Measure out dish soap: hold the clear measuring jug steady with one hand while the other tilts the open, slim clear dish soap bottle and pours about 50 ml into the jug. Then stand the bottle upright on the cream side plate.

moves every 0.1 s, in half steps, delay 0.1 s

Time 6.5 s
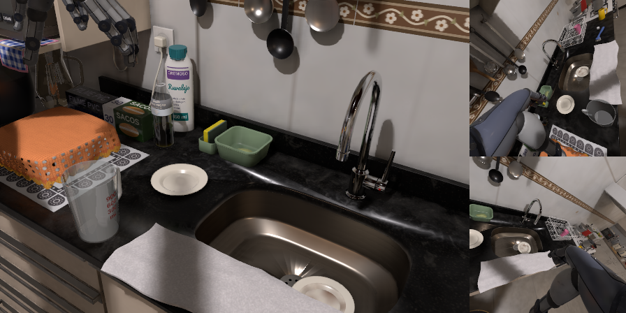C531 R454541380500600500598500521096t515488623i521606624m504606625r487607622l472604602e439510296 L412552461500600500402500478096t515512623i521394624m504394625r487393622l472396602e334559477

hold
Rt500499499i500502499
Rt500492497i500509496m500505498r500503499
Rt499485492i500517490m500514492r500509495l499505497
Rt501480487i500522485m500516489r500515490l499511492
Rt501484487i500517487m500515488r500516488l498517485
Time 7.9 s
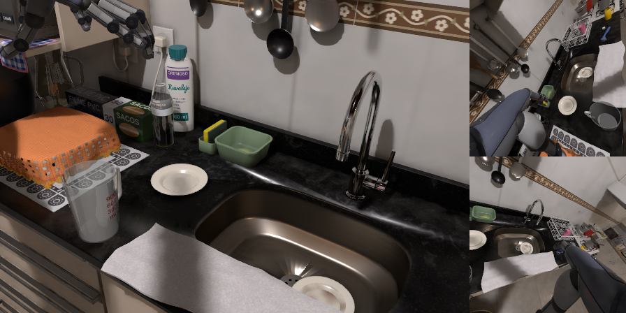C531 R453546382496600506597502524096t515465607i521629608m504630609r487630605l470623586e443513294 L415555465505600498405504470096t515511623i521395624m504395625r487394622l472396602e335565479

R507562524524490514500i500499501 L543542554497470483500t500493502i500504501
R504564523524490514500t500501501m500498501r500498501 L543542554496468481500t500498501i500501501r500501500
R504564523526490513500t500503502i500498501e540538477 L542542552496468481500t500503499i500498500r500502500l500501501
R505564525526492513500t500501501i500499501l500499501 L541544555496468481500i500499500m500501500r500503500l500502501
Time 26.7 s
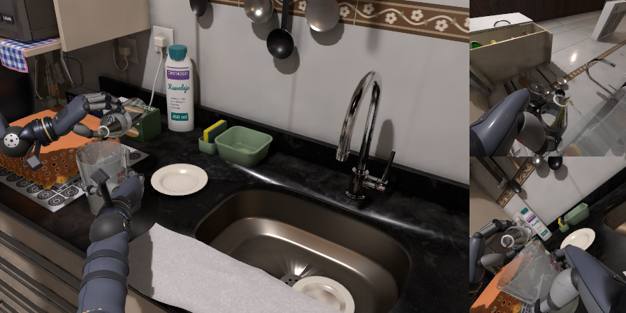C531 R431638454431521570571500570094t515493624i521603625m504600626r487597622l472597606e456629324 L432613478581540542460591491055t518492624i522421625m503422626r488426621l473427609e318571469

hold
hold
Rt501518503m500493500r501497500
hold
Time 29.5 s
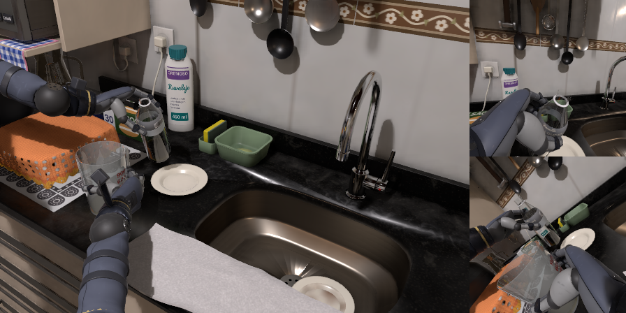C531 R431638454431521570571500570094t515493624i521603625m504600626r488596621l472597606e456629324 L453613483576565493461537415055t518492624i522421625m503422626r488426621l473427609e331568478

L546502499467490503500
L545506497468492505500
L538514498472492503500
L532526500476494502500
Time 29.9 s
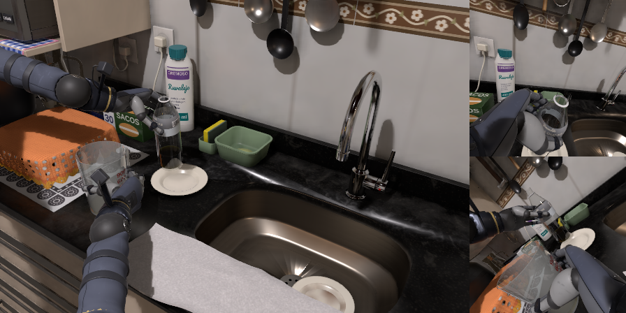C531 R431638454431521570571500570094t515493624i521603625m504600626r488596621l472597606e456629324 L464615482575564480467510406055t518492624i522421625m503422626r488426621l473427609e343573484

L521534500485496502500
L509538499492498502500
L502524499
hold
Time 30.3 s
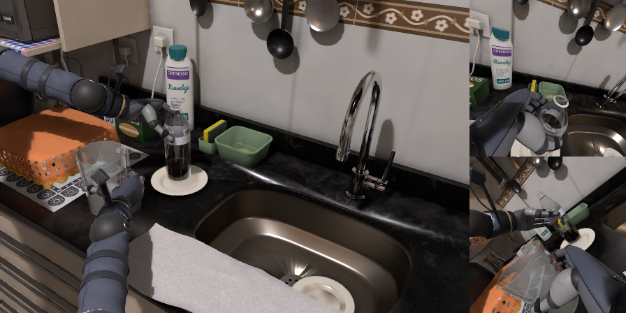C531 R431638454431521570571500570094t515493624i521603625m504600626r488596621l472597606e456629324 L468622482574562476469499405055t517492624i522421625m503422626r488426621l473427609e348575485

hold
hold
R501482495499502498500t500527502i499490502m500492500
R506466487497504499500t500529502i499489503m500491500r500497501 Lt501466494i499518497r500503500
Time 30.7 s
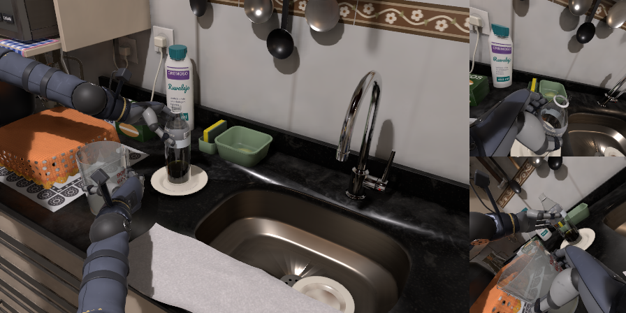C531 R431638454432521570571500570094t515493624i521603625m504600626r488596621l472597606e456629323 L468623482574562476469499405055t517492624i522421625m503422626r488426621l473427609e348575485

R515456475496506498500t501530502
R523456461494510494500r500496500 L499498498t501468494
R535462445492516491500r500496500
R543470435489520490500
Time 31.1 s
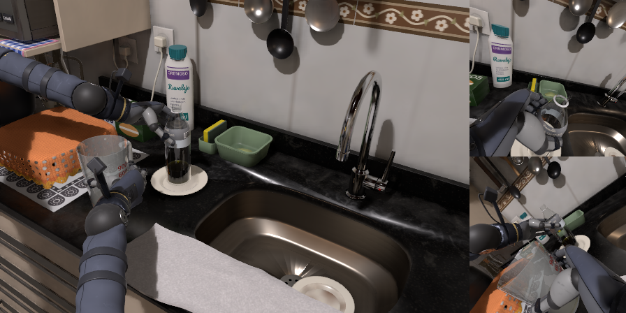C531 R436630447437526573576500565093t515493624i520603625m504599626r487596622l472597606e458630316 L468623482574562476469499405056t517492624i521421625m503422626r487426621l473427609e348575485

R549474434488520488500 Lt500468495i500517497m501510498
R553472441487520486500 Lt500469495
R562470455489520485500
R570466468492518486500
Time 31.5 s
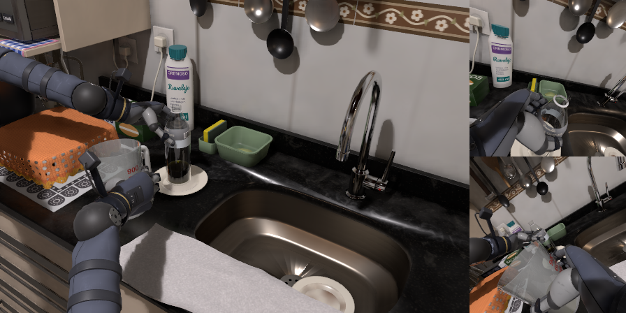C531 R448624434453539579585498552093t515493624i520602625m504599626r487596622l472597606e462629306 L468623482574562476469500405056t517492624i521421625m504422626r487426621l473427609e348575485

R574464480492516486500
R575462486492514486500 L501498497
R578464487492514486500 L510494489
R575462486492514486500 L521490481500502500500
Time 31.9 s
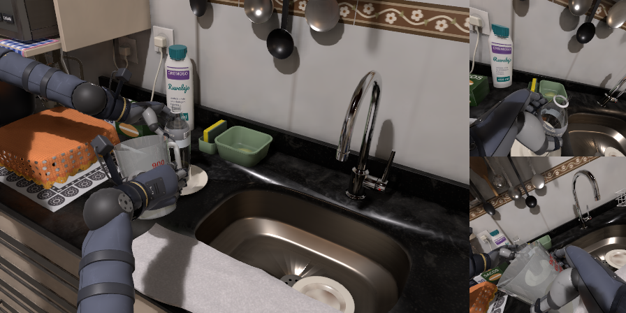C531 R465617430467548581590492542093t515493624i520603625m504599626r487596622l472597606e468620303 L468622482574563476470499405056t517492624i521421625m504422626r487426621l473427609e349576486

R575464486491516484500 L532488472498504501500
R576464488491516484500 L540488465498506501500
R576462488492514486500 L547488458498506501500
R576462488492514486500 L553490453498506501500
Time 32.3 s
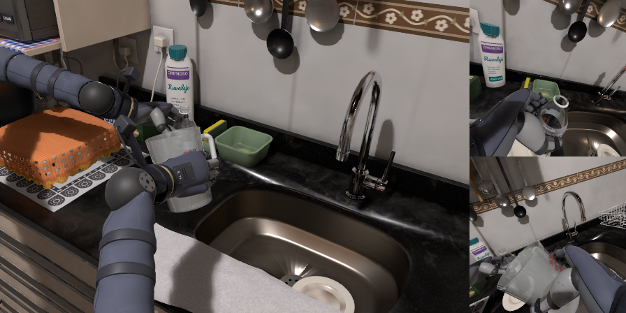C531 R482609427482556581593484532093t515493624i520603625m504599626r487596622l472597606e472610303 L476620475573563473466498406056t517492624i521421625m504422626r487426621l473427609e358581488

R575464486494516485500 L557494448500508500500
R575464486493516483500 L559500447501508502500
R576464488491516484500 L557502448499508503500t502469495
R575462489492514486500 L557504448498508501500
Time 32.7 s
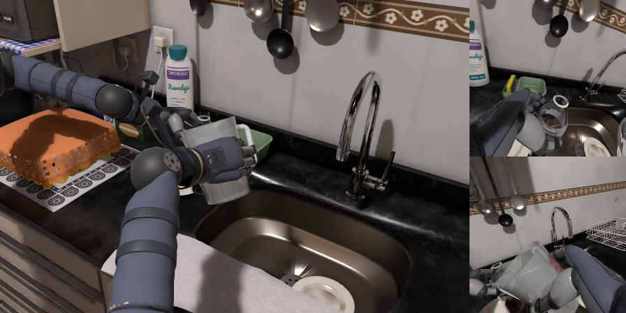C531 R500602424498562578594475523093t515493624i520603625m504599626r487596622l472597606e475601304 L489620464570564468461498408056t517492624i521421625m504422626r487426621l473427609e373588488

R575462489492514486500 L552504451498506501500
R572464488491514484500 L548502456500506500500
R559466493487514482500 L541502462500506500500e554510489
R542468501484512481500 L535502468e545508490
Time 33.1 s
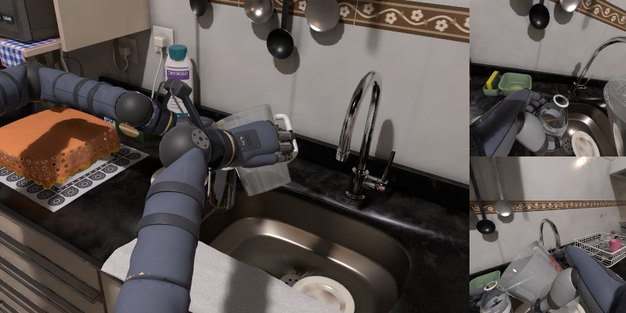C531 R515595422511567574593467516093t515493624i520603625m504599626r487596622l472597606e476595305 L499621455568564465457497410056t518492624i521421625m504422626r487426621l473427609e384593487

R518476510480506482500 L527500475498502501500
R499482514477502481500 L520502479498504501500
R487488517478500483500 L510500489
R486488515479500484500t500530502i500490503e499452522 L502498496
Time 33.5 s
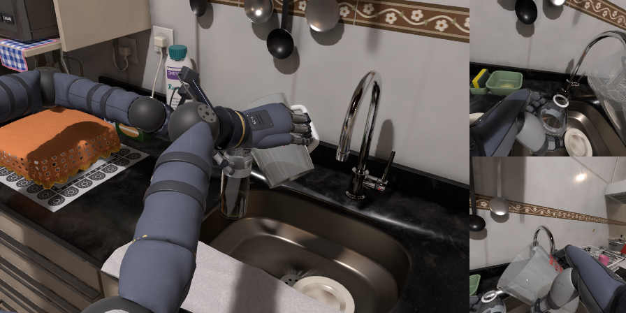C531 R521590424525575561588456518093t515493624i520603625m504599626r487596622l472597606e476585312 L506622448567564462454496411056t518492624i521421625m504422626r487426621l473427609e393595485

R488490514480502486500e496444521
R490490511484502489500e495462519
R491494508488500491500e496478516
R494494506491500493500
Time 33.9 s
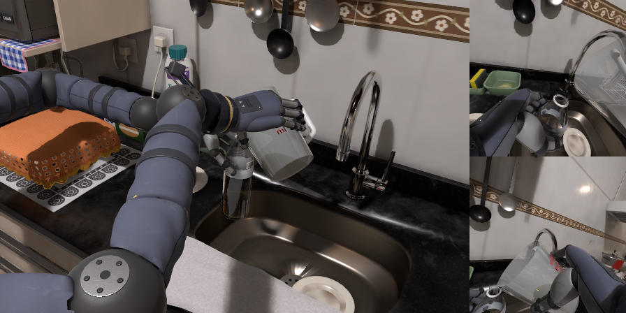C531 R519589426533579551584451523093t515494624i520603625m504600626r487596622l472597606e476577316 L506621448567564462454496411056t518492624i521421625m504422626r487426621l473427609e393595485

R498496504495500496500
R498498501
Rt499529502m501490501
hold
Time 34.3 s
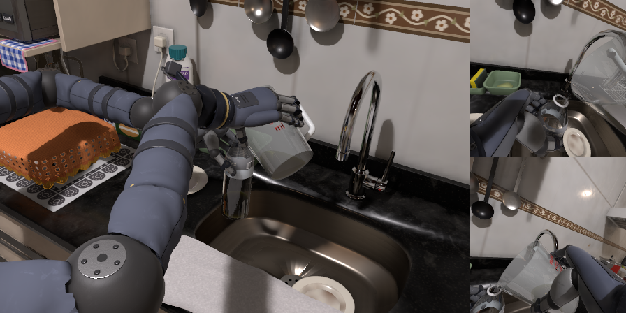C531 R518588427535580548582449525093t515494624i520603625m504600626r487596622l472597606e475575318 L506622448567564462454496411056t518492624i521421625m504422626r487426621l473427609e393595485

hold
hold
R498498497
hold
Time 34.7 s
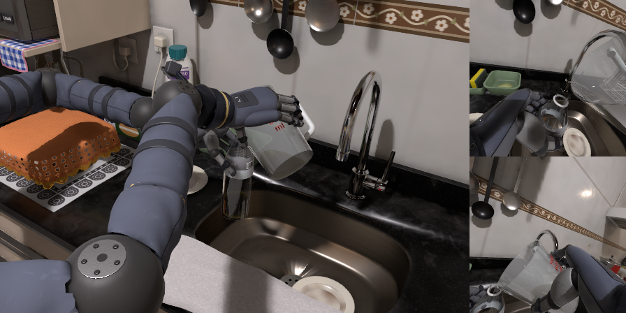C531 R518588427535580548582449525093t515494624i520603625m504600626r487596622l472597606e475575317 L506622448567564462454496411056t518492624i521421625m504422626r487426621l473427609e393595485

hold
R497498499
hold
hold
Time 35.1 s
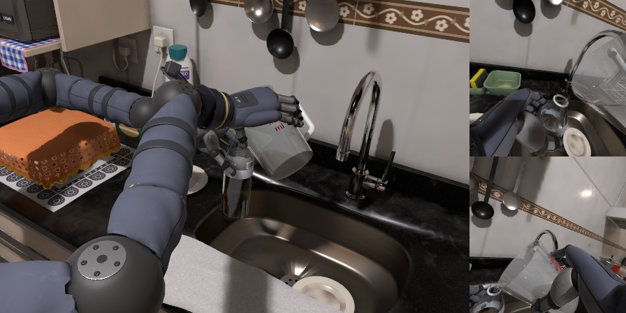C531 R518588427535580548582449525093t515494624i520603625m504600626r487596622l472597606e475575317 L506622448567564462454496411056t518492624i521421625m504422626r487426621l473427609e393595485

R500496500497500499500
R500494500496500498500
R498494501494500494500
R497494502491500493500
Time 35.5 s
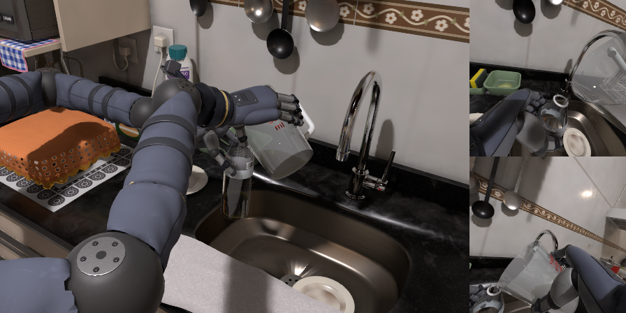C531 R518588427536581546582449526093t515494624i520603625m504600626r487596622l472597606e475574318 L506622448567564462454496411056t518492624i521421625m504422626r487426621l473427609e393595485

R498494504491500493500
R496494505491500493500
R495492503490500494500
R495492503490500494500
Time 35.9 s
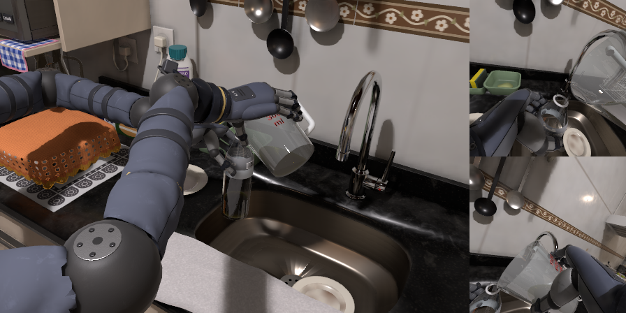C531 R518587428540582541579447530093t515494624i520603625m504600626r487596622l472597606e474571320 L506622448567564462454496411056t518492624i521421625m504422626r487426621l473427609e393595485

R495492503491500493500
R495492503490500492500e493478509
R497492502491500493500e492468507
R498492504493500495500e492474507 Lt500469495m500511497r501504499
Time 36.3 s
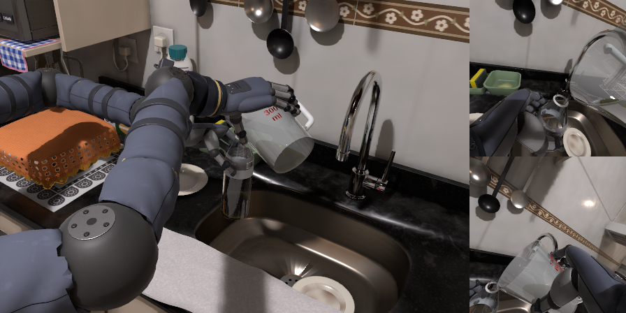C531 R517586429544583535576445534093t515494624i520603625m504600626r487596622l472597606e473567322 L506622448567564462454496411056t518492624i521421625m504422626r487426621l473427609e393595485

R497492502493500495500e494484510
R497494502494500494500e495488507
R497494502495500496500e496492505
R497494502496500498500
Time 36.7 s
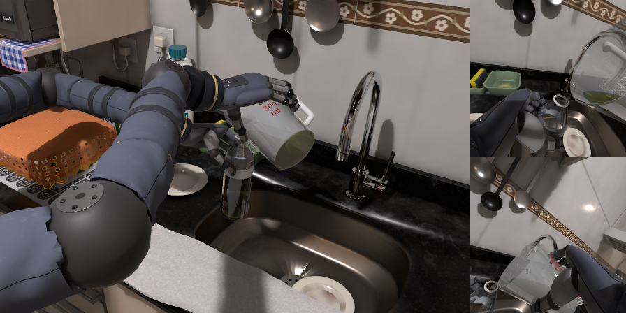C531 R517584429547583531574444536093t515494624i520603625m504600626r487596622l472597606e471564324 L506622448567564462454496411056t518492624i521421625m504422626r488426621l473427609e393595485

R497494502496500498500
R498496501496500498500
R497496499496500498500
R497496499
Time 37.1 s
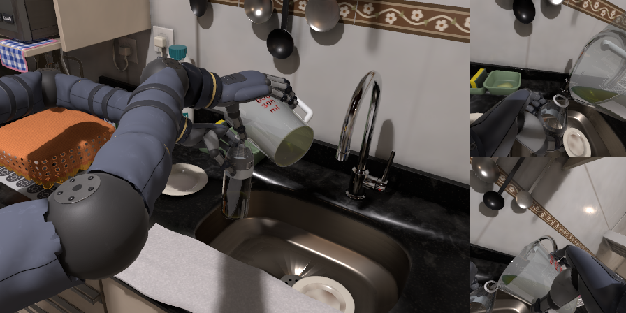C531 R517584430548583528574444538093t515494624i520603625m504600626r487596622l472597606e471563325 L506622448567564462454496411056t518492624i521421625m504422626r488426621l473427609e393595485

R497496499499500498500
hold
hold
hold
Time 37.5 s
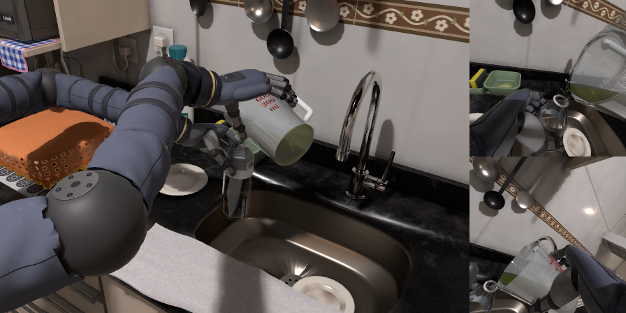C531 R517583430549583527573444538093t515494624i520603625m504600626r487596622l472597606e471563325 L506622448567564462454496411056t518492624i521421625m504422626r488426621l473427609e393595485

R498498501499500498500
R498496501496500498500
hold
R497498499
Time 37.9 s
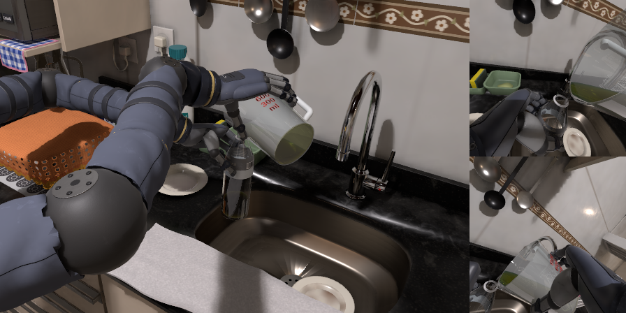C531 R517583430550583526573444539093t515494624i520603625m504600626r487596622l472597606e470562326 L506622448567564462454496411056t518492624i521421625m504422626r488426621l473427609e393595485

hold
hold
hold
hold
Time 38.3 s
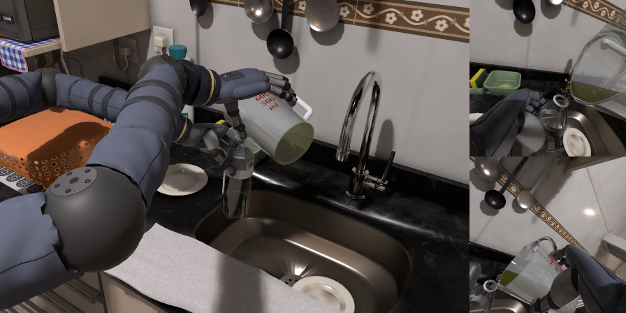C531 R516583430550583526573444539093t515494624i520603625m504600626r487596622l472597606e470562326 L506622448567564462454496411056t518492624i521421625m504422626r488426621l473427609e393595485

Ri501491503m499490500r501495501
hold
hold
hold
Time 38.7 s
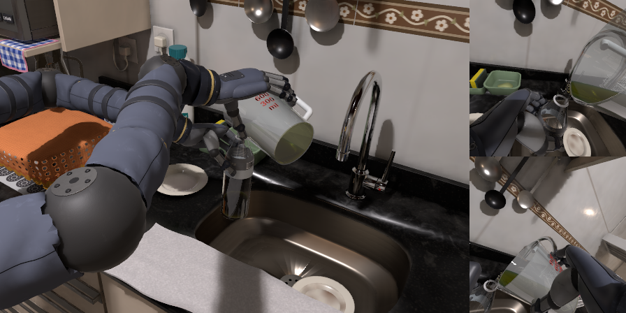C531 R516583430550583526573444539093t515493624i521603625m504599626r488596622l472597606e470562326 L506622448567564462454496411056t518492624i521421625m504422626r488426621l473427609e393595485

hold
hold
hold
hold
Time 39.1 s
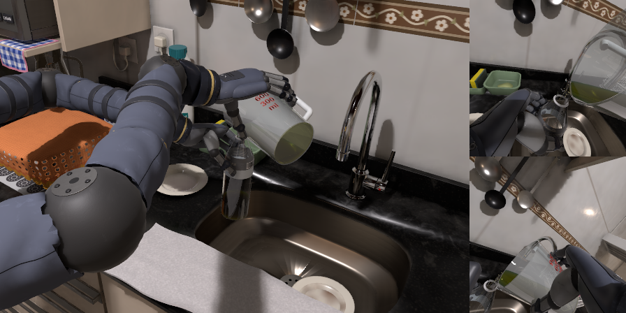C531 R516583430550583526573444539093t515493624i521603625m504599626r488596622l472597606e470562326 L506622448567564462454496411056t518492624i521421625m504422626r488426621l473427609e393595485

hold
R498496501499500498500
hold
hold
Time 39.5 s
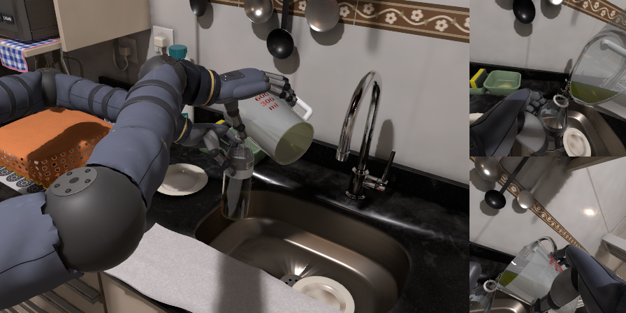C531 R516583430550582526572443540093t515493624i521603625m504599626r488596622l472597606e470562326 L506622448567564462454496411056t518492624i521421625m504422626r488426621l473427609e393595485

hold
hold
hold
hold
